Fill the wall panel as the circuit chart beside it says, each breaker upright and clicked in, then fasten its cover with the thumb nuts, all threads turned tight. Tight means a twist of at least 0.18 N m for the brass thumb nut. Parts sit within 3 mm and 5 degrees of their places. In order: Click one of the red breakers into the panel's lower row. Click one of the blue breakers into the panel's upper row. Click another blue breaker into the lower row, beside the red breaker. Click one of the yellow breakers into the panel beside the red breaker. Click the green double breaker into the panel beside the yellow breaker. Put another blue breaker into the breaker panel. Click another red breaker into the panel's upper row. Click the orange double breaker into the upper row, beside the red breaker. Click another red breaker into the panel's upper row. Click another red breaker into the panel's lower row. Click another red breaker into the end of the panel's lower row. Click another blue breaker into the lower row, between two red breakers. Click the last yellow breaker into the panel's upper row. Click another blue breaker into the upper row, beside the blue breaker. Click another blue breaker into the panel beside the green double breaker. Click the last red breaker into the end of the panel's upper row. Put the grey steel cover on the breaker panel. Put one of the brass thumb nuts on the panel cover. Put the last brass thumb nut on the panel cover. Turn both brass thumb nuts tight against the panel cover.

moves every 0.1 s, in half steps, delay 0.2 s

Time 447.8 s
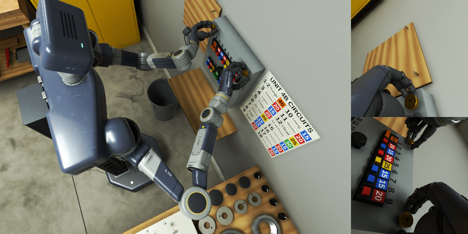C567 R576663370591500541461469587036t515521624i524572625m506573625r490540566l479539560e520665251 L548663431591500541540479411035t515479625i524428625m506428625r490460566l479461559e467709419

hold
Rt500501500i500499500m500499500 L496498499500500500500t500498500i500502500m500501500
Rt500509500i500491500m500491500 Lt500494500i500505500m500505500
Rt500504500i500499500m500498500l500500499
Rt500499500i500500501l500501500 Lt500495500i500505500m500505500
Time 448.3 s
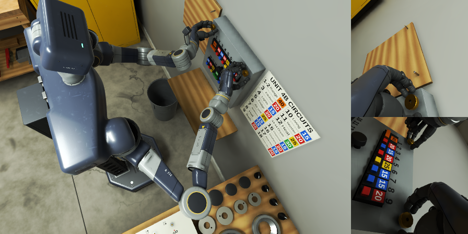C567 R576663370591500541461469587036t515521624i524572625m506573625r490540566l479539560e520665250 L548663431591500541540479411035t515478625i524428625m506428625r490460566l479461559e468705424

Rt500498500i500496500m500495500 Lt500495500i500505500m501500500
Ri500495500m500496500 Lt500497499i499502499m500502499
Rt500499500i500494499m500495500 Lt501489497i499505499m500506498r500499498l500500498
Rt500505499m500498499 Lt502480493i498509497m499510496r500500497
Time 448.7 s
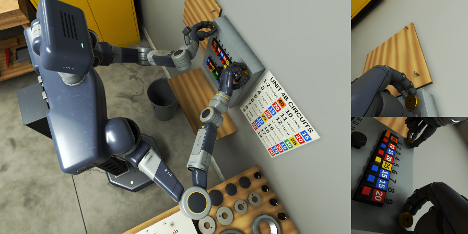C567 R576663370591500541461469587030t515524624i524569626m506569625r490540566l479539560e520665251 L548663431591500541540479411024t515472625i524434626m506432625r490460566l479461559e468706424

Rt501516497i499493498m500494498r500500497l500500498 Lt502479493i498511497m500511496l501500497
Rt502526492i498488496m500489495 Lt501479492i498512496m500512496r500500497
Rt502521494i498489497m500491496l501500497 Lr500500497l501499498
R496498499515500507500t501518495m499491497r500500497 L497500499531500515500t501479492i499513496r500500497l500500498e483522495
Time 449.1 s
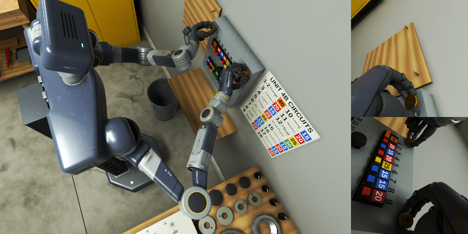C567 R576663370591500541461469587022t515527624i524563625m506564625r490540566l479540559e520665251 L548663431591500541540479411019t516468624i523435625m506434625r490460563l479461557e468705424

R496500499536500517500m499490497l501500498 L497502499573500534500t501478492m499512495r500500497l500500498e460538506
R497500499555500523500t502520493i498489496m499490496r500500497l500500498e483650529 L497504499598500544500t501477491m499513495l500500498
R497500499567500530500t502521493i498488496m500489495r500500497l500500498e471664550 L497504499606500548500t501476491r500499497l500499498
R496500501578500534500t503524491i498487495m500487494l500500498e463652570 L496504501606502548500l500499498
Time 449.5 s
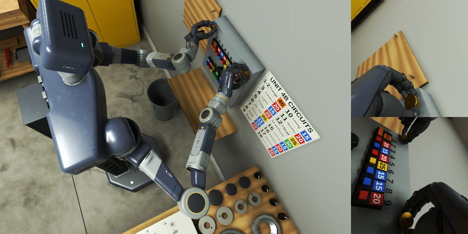C567 R576664370591500541463456582019t515529624i524563625m506564625r491540562l479540556e519676251 L548663431591500542541508409018t516468624i524436625m506434625r490460560l479460555e464710425

R496500501585500538500t503525491i498486495r499500497l500500498 L495502504606502548500l500499498
R496500501590500541500l500501498e470596589 L495502504606500548500r499499499e418468586
R494500502593500542500r500501498l500501498 L495502504603500547500
R495500504597500542500 L496500506601502547500e425422588
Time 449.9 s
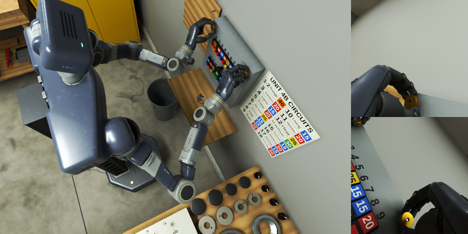C567 R576664370591500542481411542019t515529624i524562625m507564625r491540559l479540554e512708265 L548663430591500542524582447018t516468624i524436625m506434625r491459557l478459552e448710440

R495500504602500545500 L496500506599502546500r500499499l500499499
R495500504604500549500r499501499l500501499e505514611 L494498506595500543500e439386568
R493498505604500549500 L494496506590500541500e449370556
R493498505605500546500 L496496506585500538500
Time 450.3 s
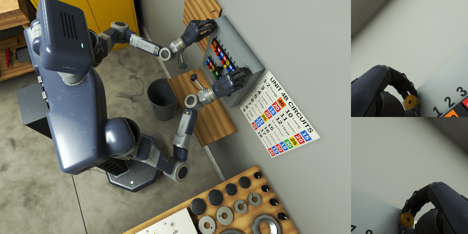C567 R576664370591499542513405470019t514529624i524562625m507564625r491541557l479541552e507721287 L548664431591500542490597520018t516469624i524437625m506435625r490458557l478459551e432695458

R494496506606500548500t504524491m499486494r500502499 L496494506578500536500
R494496506604500549500e511466600 L496494506569500533500e478376510
R494494506603498547500e510462590 L496494506558500526500
R494494506573498534500e505472562 L496494506536500517500
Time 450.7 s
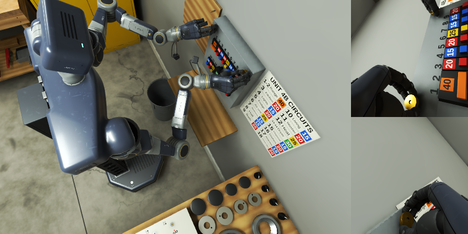C567 R576664370591499541538464415019t515530624i524563625m507564625r490542556l478542551e509720310 L548664431591500542466559573018t516469624i524436625m506435625r490458556l478458551e423668467

R494494506531498515500 L495494504513500506500
hold
hold
R493494505497498499500t502516495i498490497m499491496 L496494501497498499500t500484495i498508498m500508497r500499500
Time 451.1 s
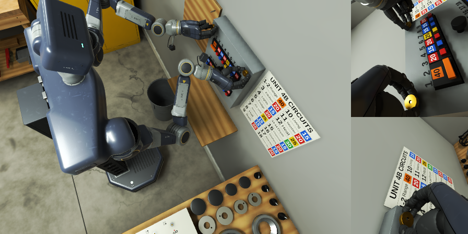C567 R576664370591500541540520411019t516530624i524563625m507564625r490543556l478542551e510715323 L548664431591501541461531587018t516468624i525436625m506435625r490458556l478458551e421652466

R492496503489498493500t500504499i500498499m500498499 L496494501490498495500t500496499i500502499m500502499r500499500
R494496502462498483500t500499500i500501500m500501500 L496494499474500486500t500501500i500499500m500499500r500501500e508550504
R494494502435498472500t499498500i500502500m500502500 L496494501457500479500t500502500i500498500m500498500r500501500
R494494502414500460500t499496500i500502500m500503500 L497496499441500472500t500503500i500497500m500497500
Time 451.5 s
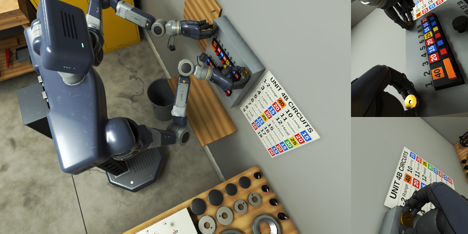C567 R576664370591500541540517410020t516529624i524564625m506564625r490543556l478542551e510715322 L548664431591501542461534585019t516469624i524436625m506434625r490457556l478458551e421654467

R496496501401500452500t499494500i500505500m500505500r500500501l500500501e495522406 L497498497429498467500t500506500i500495500m500495500r500500501l500500501e526624484
R497498499394498452500t499494500i500506499m500506499r500498504l501498503 L499500496422498464500t500507500i499495500r500500503l500502504
R499500496394498452500i499505500m500505500r500499504l500499503e490510391 L500500494417500461500t499506500r500501503l500501503e546620456
R499500496396500451500m500502500r500498506l501498505 L500500494412500459500r500501507l500501504
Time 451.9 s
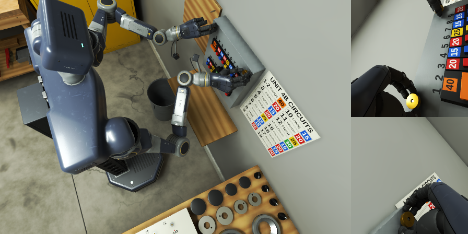C567 R575663371591500541536451420028t516526624i524568626m506569626r490543556l478542551e510720307 L547663432591501542471573561027t516473624i525431625m506430625r490458556l478458551e424676466

R501498496396500451500r500499505l500499503e500482390 L500498494406500456500e565600431
R501498496397498453500t500499501m500499500r500500504l500500503 L501500496404498455500l501502504
R499498496398498455500r500500502l500500502e519440392 L499498496402498456500r500500502l501502503e577566416
R499498496402498456500r500500502 L497500497399498454500r500500502l501501503
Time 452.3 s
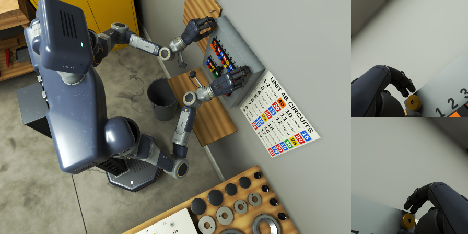C567 R575663371591500541507402484036t515522624i523573625m506573625r490540562l479540556e508720284 L547663431591500541500600499036t515478624i524427625m506428625r490460563l478459555e435701454

R499496496409498458500e534398410 L497498497399498453500e581524417
R497494497417498463500r500500502l501500501 L499498496399498453500
R496494499425500467500 L497494499401498454500l500500501e575492429
R496496501434500470500 L497494499402498456500
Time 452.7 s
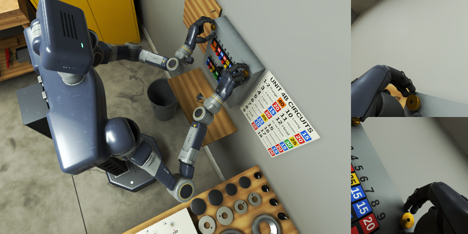C567 R576664370591500541475420555037t515521625i523573626m506573625r490540565l478539558e513704262 L548663431591500541531566431036t515478624i524427625m506427625r490460565l479461559e452712435

R499496503447500474500 L498494501405500457500
R497496503468500486500 L498496501440500472500
R496496501 L496498501480500490500
L495498504
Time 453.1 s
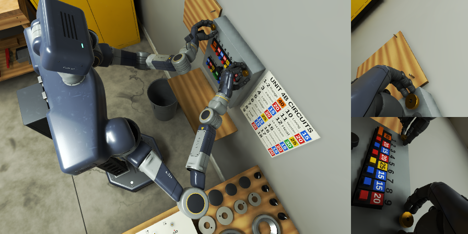C567 R576664370591499541461464585037t515521625i523573626m506573625r490541566l479540559e519672251 L548663430591500541541489409036t515478624i524427625m506427625r490459566l479461560e466711420

L496498501500500500500
hold
Rt500504500i500496500m500497500 Lt500498500i500504500m500503500
Rt500506500i500495500m500490500 L496498501t500490500i500505500m500510500
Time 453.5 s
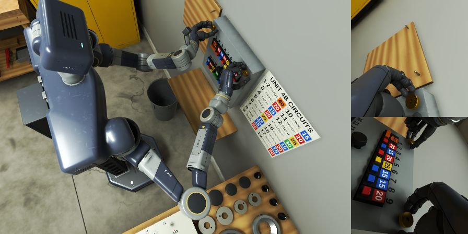C567 R576664370591500541461469587037t515521625i523573626m506573625r490541566l479540559e520667250 L548663431591500541541479411036t515478624i524427625m506427625r490459566l479461560e467710418

Ri500495500m500495500 Li500505500
Rt500505500i500495500m500495500 Lt500497500i500505500m500505500
Rt500505500i500495500m500497500 Lt500497500i500505500m500499500
R496498501t500504499i500498499m500498499 Lt500497499i499502499m500503499
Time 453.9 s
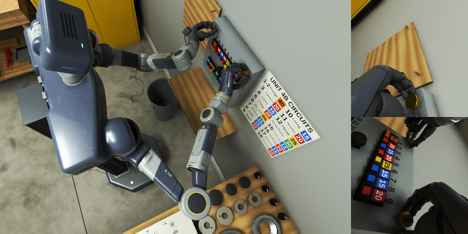C567 R576663370591500541461469587026t515526625i523568626m506566625r490541566l479540559e520667250 L548663431591500542541479411024t515472624i524432625m506434626r490459566l479461560e467710418

Rt501513496i500495498m500494498r500500498l500500499 Lt501486496i499505498m500508497r500500498l500500498
Rt502523491i499490496m500490495r500500497l500500497 Lt502481494i498508497m500512496r500500497l501500497
R496498501502500499500t503527490i498487496m499487495 L497498499505500502500i499509498m500511496
R494498502518498509500r500500497e498556507 L497498499540500518500r500500497l501499497e480516509
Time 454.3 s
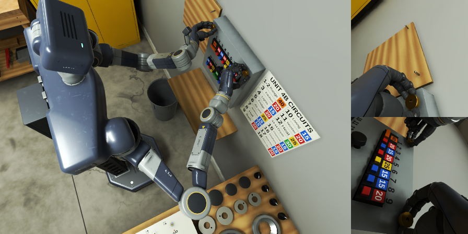C567 R576663370591500541461468587020t515529624i524565625m506564625r490541565l479540559e520667251 L548663431591500542541479411020t515470624i524434625m506435625r490459565l478461559e467710418

R496500499540498518500i498487496r500500497l501501498e489616517 L497500499580500536500t502482494i499510497m500511495r500500497
R496500499557500525500t503526490l501501498 L497500499601502546500t502480493i498512497m499513495l500500498
R494500502570502531500r500500497l500501498e468662560 L498500501605502546500t502477491i498513496m499514494r500500497l500500498
R494500502578500536500e463642576 L496500501605502546500t503476491i498513496l500500498
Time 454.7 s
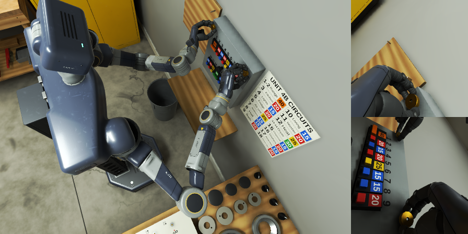C567 R576664370591500542464448578018t515530624i524565625m505562624r490540562l479540555e519679252 L548663431591501542541523412019t515469624i524434625m506435625r490459561l479460555e463713421

R495500504585500538500i498487496r500500497l500500498 L496500501606502548500r500499497l500499498
R495500504590500541500e471590593 L496500501603502547500t502478491i498512496m500512495l500499498e420478581
R493500505595500541500r500501498l500501498 L496498501603502547500t501483495i499509498m501509497r500499498
R493498505600500544500 L496498501601502546500r499499498e428436584
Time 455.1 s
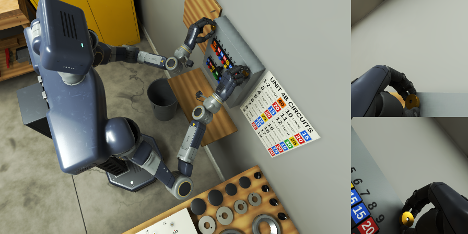C567 R576664370591500541486406531018t514530624i524564625m505562625r490540559l479541553e510710267 L548664431591500542518590460018t515469624i524435625m505436625r490459558l479460553e446715436

R493498505602500545500 L496500501595502543500l500499499
R493498505603500547500t506525491r499501499l500500499e510506609 L499500503591502542500t501482494r499499499e447402573
R493496505603500547500e518490608 L499498503587502542500
R496494506606500548500t506523492r499501499e518480608 L499498503581500539500
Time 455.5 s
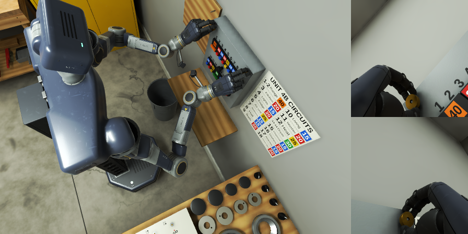C567 R576664370591500541519411458018t513531624i524564625m505563625r491541557l478542552e507722289 L548664431591500542485593533019t515469624i524434625m506436625r490458556l478459551e429703454

R496494506606500548500t506522492i498488496m501489495r500501499 L499498503576500535500t501479492i498511496m499512495r500499500
R493494505606500548500 L497498503564502531500t502475490i498513495m499514494e484376522
R493492505601498546500t505521492 L497498503551500525500
R493492505565498528500 L496498501530500513500t502476491i498514496
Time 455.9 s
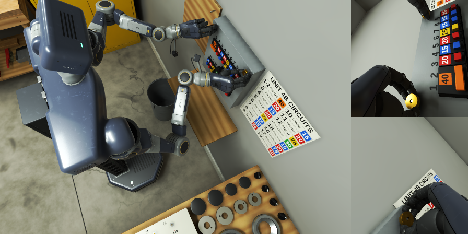C567 R576664370591500541540479411018t515531624i524565625m506563625r490542556l478542551e509719311 L548663432591500542464550579019t515468624i524434625m506435625r490457556l478458551e421676466

R493492505 L498498501t501477491
Rt504523491i497486495
R493492505500498500500t504524491m499488495
Rt504525491i497485495
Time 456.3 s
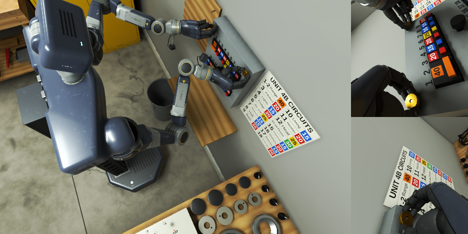C567 R576664371591500541540521411018t515531624i524565625m507563625r490543556l478542551e509715323 L548663432591500541461530587018t515468624i524434625m505435625r490457556l478458551e420661467

Rt503520493i498488496m499490496 Lt501481493i499512496m500511495
R494492502497498499500t501508498i499495499m500496499 L498496501493498498500t500493498i500504499m500504499
R494492502490498495500t500499500i500501500m500501500 L497496499488498496500t500501500i500499500m500499500
R494494502467500484500t500498500i500502500m501502500 L497496497475500488500t500502500i499498500m500498500
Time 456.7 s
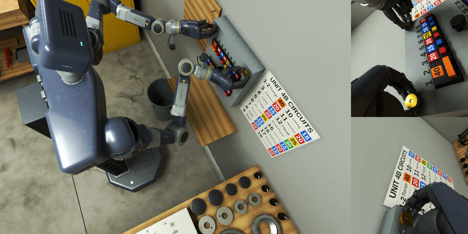C567 R576664371591500541540521411018t515531624i524566625m506563625r490543556l478542551e509714323 L548663432591500541461530587018t515468624i524434625m505435625r490457556l478458551e420661467

R496494501439500470500t500497500i500503500m501503500 L499496496457500479500t500503500i499497500m500498500e509606490
R496494499414498460500t500496500i500503500m501503500 L499498496440500472500t500504500i500496500m500497500e517626477
R497494499401498454500t500493500i500506499m500506499r500498503l500499501 L499498496429500467500t500508500i500494500m500494499r500500503l500500502
R499496498396500451500i500504500m500505499r500498506l501498505e492520403 L498496494422500464500i500496500m501496499r500500504l500501503e533628448
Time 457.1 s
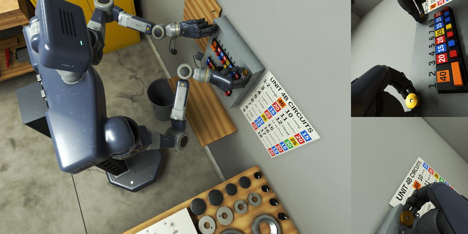C567 R576664371591500541540484410025t515528624i524569625m507568626r490543556l478542551e508717317 L547663432591500542465554576025t515471624i523430625m505432626r490457556l478458551e421672466

R499500496394500452500i500501500m499504499r500498506l500499504 L500498494416498459500i500499500r500504505l501503504
R498500494394500452500m499501500r500500503l500499503e489504394 L500498494411498457500i500502500r500502505l501502505e553598428
R501500496394500452500r500500502l500500502 L500498494406500456500t500501501i500502500r500500504l500500503
R501500496397498453500r500500502 L499498496405500457500r500499504l500500503e570562421
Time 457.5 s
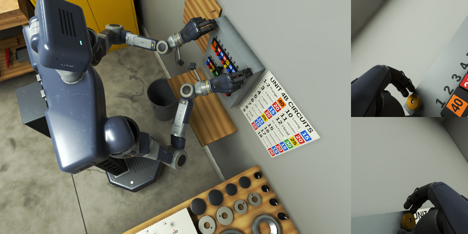C567 R575663371591500541521413454036t515522624i524573625m507573625r490540562l478540555e506722297 L548663432591500542487595528036t515478624i524426625m506428625r490459561l478460555e427700455

R499498496399498454500r500499503e518454399 L499500498402498456500r500500502
R499498496402500456500r500500502l500500502 L499498496399498454500l501501502
R501496496407500458500r500500502e537412411 L499498496399498453500r500501501e584508426
R499494496417498463500 L497498499399498454500
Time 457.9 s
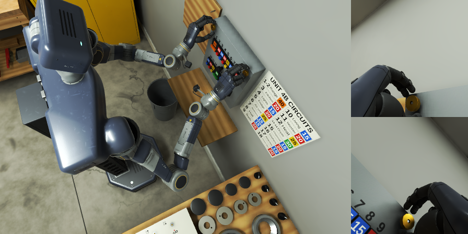C567 R576664371591500541486406530035t515522624i524572625m506573625r490540564l478540557e507717275 L548663431591500541520587456036t514479625i523428625m506428625r490459565l478461558e441715438

R497494499425498467500r500500501l501500501 L497494499399498454500
R494496502434498470500l501500501 L497496499399498454500e571474442
R496496501443500475500 L497494499405498457500
R498496501465500485500 L496496501435500472500
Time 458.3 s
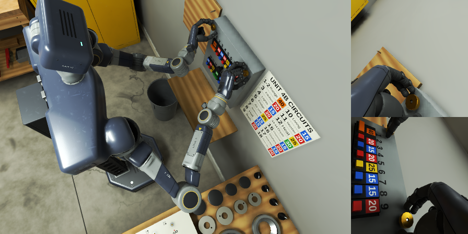C567 R576664370591500541465447577035t515522624i524572625m506573625r490540566l478540558e516692256 L548663431591500541540521411036t515479625i523428625m506428625r490460566l479461559e458715423

R497496503487500494500 L496498501475500490500
hold
hold
Rt500501500i500498500m500499500 Lt500496500i500503500m500502500
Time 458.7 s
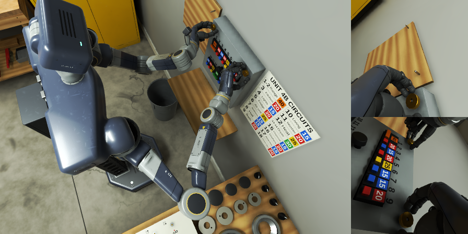C567 R576663370591500541461469587035t515522624i524572625m506573625r490540566l479540559e519669251 L548663430591501542541479411036t515479625i523428625m506428625r490460566l479461559e466711415

Rt500509500i500495500m500490500 Lt500494500i500505500m500510500
Lt500494500i500505500
Rt500503500i500495500m500496500 Lt500494500i500505500m500505500
Rt500497500i500495500m500497500 Lt500498499i500501499m500501499
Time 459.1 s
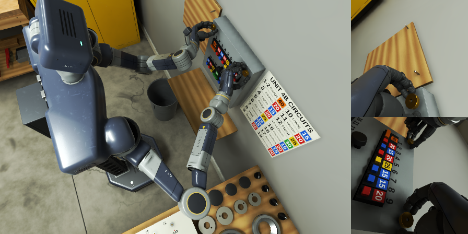C567 R576663370591500541461469587027t515526624i524569625m506568625r490540566l479540559e520668251 L548663431591501542541479411028t515475625i524431626m506432625r490460566l479461559e467711415

Ri500495500m500501500 Lt501491498i500504499m500504498r500500499l500500499
Rt500509498i499497499m500496499r500500499 Lt502483494i499509497m500509496r500500497l500500498
R497498499t502520495i499494498m500492497r500500497l500500498 Lt502482494l501500497
Rt502523493i498492497m500490496 L496498499502500499500t502483494i498511497m499510496r500500497
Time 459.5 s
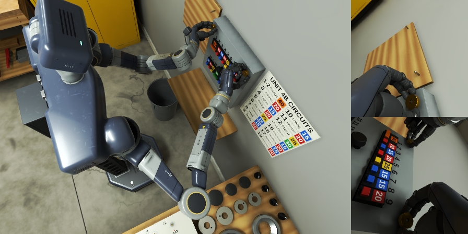C567 R576663370591500541461469586024t515525624i524564626m506564625r490540566l479540559e520669251 L548663431591501542541479411021t515470624i524433625m506434625r490460565l479461559e466711415

R496498499517500507500t502518495i499492497m500492497r500500497l501500497 L496498499535500515500r500500497l501499497
R496498499538500517500t501518495i498490497m500491497r500500497 L497498499578500534500e461516545
R496498499552500522500t502520494m500490496l501501498 L497500499593502542500m500510497r500500497l500499498
R494498502560500526500i498489497r500500497l500500498e451678572 L497500499590502541500t502483494r500499497l500500498
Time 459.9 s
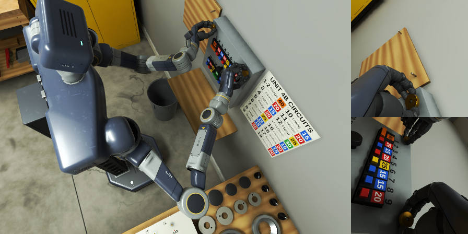C567 R576664370591500541462459583019t515529624i524564625m506563625r490540563l479540556e519674251 L548663431591501542542500409019t515468623i523433625m506435625r490460561l479461555e465712416

R496500501566500530500t503524492i498488496m499489495l500500498e439660593 L497500499588502539500t501484495l500500498
R496502501573500532500t503525491r500500497l500500498 L496500499590502541500t501483494i499511497r500499497l500499498
R494502502580500536500t503526490i498488496m499488495l500501498e456582587 L496500501595502543500t502481493i499512497m500511496e427492570
R494500502588500539500r500501498l500501498 L496500501598502544500t501484495i499510498m500509497r500499498l500499499
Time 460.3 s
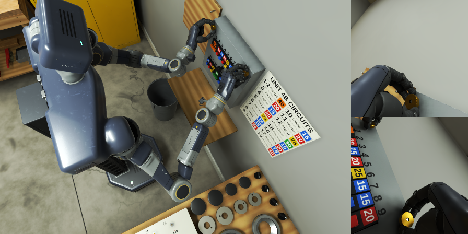C567 R576664370591500542476419554019t515529624i524564625m506562625r490540560l479540554e509709265 L548663431591500542530570435019t515469624i523434625m506435625r490459558l479460553e452716429

R494498502593500542500 L496500501601502546500i499509498m500508497l500499499e425456583
R495498504600500544500 L496500501599502546500t501482494i499509497r499499499
R493498505603500547500t504525491r499501499l500501499 L496500501594502544500t501483494r499499499e441418580
R493496505603500547500 L496498501589502543500t501481494i499510497m500509496
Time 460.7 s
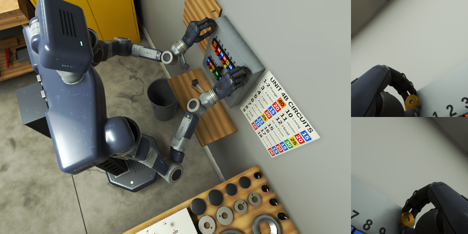C567 R576664370591500542505401490018t514530624i524564625m505563625r490541557l479541552e501723283 L548663431591500542499600504019t515469624i524434625m506436625r490458556l478459551e435711445

R493496505606500548500 L496498501586502540500t502478492i498512496m500511495
R493496505606500548500m500487494r500502499e528470598 L496498501581502538500t502476491i498513496m500512495r500499500e470380555
R493494505604500549500e525462595 L496498501571500535500i498514496
R493492505604498549500t504523491e517460591 L496496501560500528500
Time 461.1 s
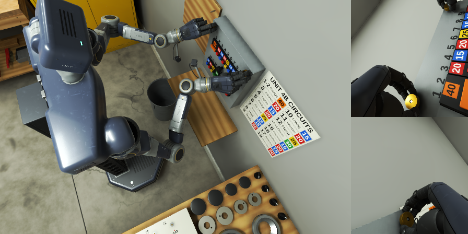C567 R576664371591499541534445424018t514531624i524564625m505563625r490541557l478542551e504723304 L548663432591500542471570565018t515468623i524434625m506435625r490458556l478458551e423692460

R493494505591498542500 L496496501546500522500m500513494
R493494505553500524500t503522492 L496496501523500511500
Rt503523491i498486495
L496498501498500501500
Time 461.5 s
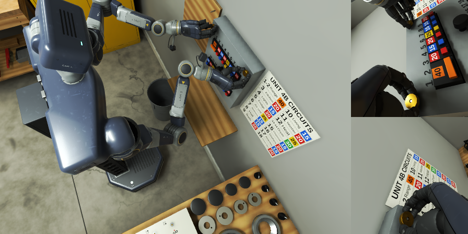C567 R576664371591500541540518410018t515531624i524565625m505563625r490543556l478542551e507716323 L548663432591500542460531587018t515468623i525434625m506435625r490457556l478458551e420664467

hold
hold
R492494503495498498500t501516495i498491497m501491496 L497496499493500498500t501485495i498509497m500510496
R492494501487498494500t500504499i500498499m500498499 L497496497487500494500t500497499i499502499m500502499
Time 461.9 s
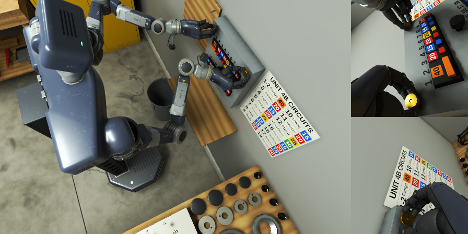C567 R576664371591500540540521411018t516531624i524565625m505563625r490543556l478542551e507715325 L548663432591500541461529587018t515467623i525434625m506435625r490457556l478458551e420662467

R494494500462498483500t500499500i500501500m500501500 L497496497470498487500t500501500i500499500m500499500e511564494
R494494500435498472500t499498500i500502500m499502500 L497496497452498478500t501502500i500498500m500498500e512598487
R494494500414498460500t499497500i500503500m500503500 L498496494439500470500t501503500i500497500m500498500
R496494499401498452500t499494500i500505500m500505500r500500501l500500501 L498496494429500465500t501507500i500495500m500496500r500501501l500500501e527640455
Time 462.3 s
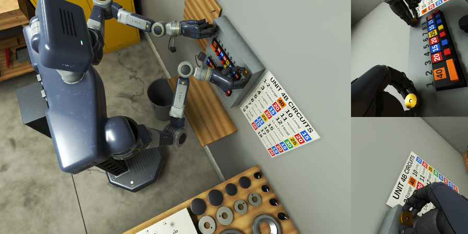C567 R576664371591501541541499409021t516530624i524567625m505565625r490543556l478542551e506717321 L548664432591501542462544581021t514469624i525432625m506432625r490457556l478458551e420668467

R497496499394500450500t500493500m501506499r500498504l501498503e487524403 L500496494419500462500t501509500i499496500m500495500r500502503l500501504
R499500498394500452500i499503500m502506499r500499503l500499503 L501496496414500460500t500507501i499498500m500497500r500501503l500501503
R501500496394500452500t500497500m501503500r500498506l501498505 L501500496409498458500r500501506l501502505e553594427
R501500496394500452500r500499505l500499503e490498404 L500500494406498456500m501500500l500500503
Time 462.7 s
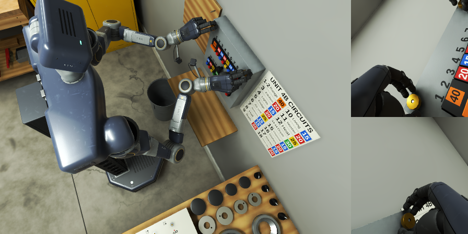C567 R575663371591500541527425439033t515523624i524572625m505571625r490542558l478541553e504723303 L547663432591501541480589542034t515476624i525427625m506428625r490458558l478459553e425696458

R499500496397498453500m500499501r500500504 L500498494404498455500r500501503l500500503
R499498496399498454500r500500502l500500502 L499498496404498455500r500500502l500500502
R499498496406500456500r500500502e524454417 L497498499405498457500r500500502e577520429
R499496498414498460500e543430415 L497498499405498457500r500500502
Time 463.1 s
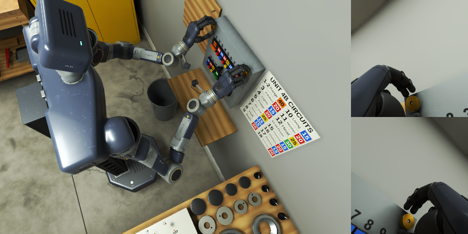C567 R576664371591500541494401513036t515522624i523572625m506573625r490541564l478540556e501723283 L548663431591500541513595471036t515479625i524427625m506428625r490459563l478460557e438714441

R497494499422498466500r500500502l500500502e560396409 L499496498405498457500r500500502l501500501
R496494499427500468500e566358409 L499496498406500456500
R496496499434500470500 L497494499406500456500
R498496501442500474500 L497494499402498456500r500501501l500501501
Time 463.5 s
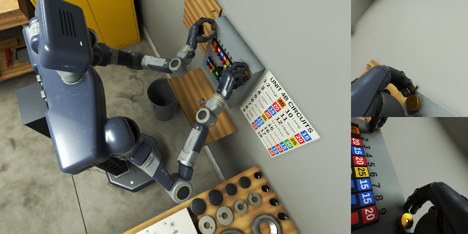C567 R576664370591500541469434568036t515522624i523572625m506572626r490541566l478540559e510708264 L548663431591500541537544418036t515479625i524427625m507428625r490459565l478460559e454716426

R498496501460500482500 L497496499427498468500
R496496501483500493500 L496498501468500486500
hold
hold
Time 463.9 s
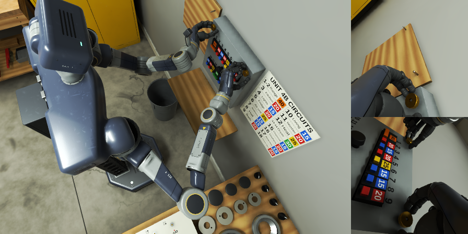C567 R576663370591500541461468586036t515522624i523572625m506572626r490541566l478540559e519675251 L548663430591500542541480411036t515479625i524427625m507428625r490460566l478461560e466712414

hold
R498498501
Re504482501
Re506456500 Le503496508
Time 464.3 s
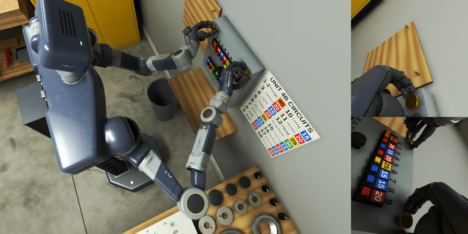C567 R576663370591500541461469586036t515522624i523572625m506572626r490541566l478540559e519673251 L548663431591500541541479411036t515479625i524427625m507428625r490460566l478461560e466712414

Re507446502
Re508440504
Re506432506
Re505424513
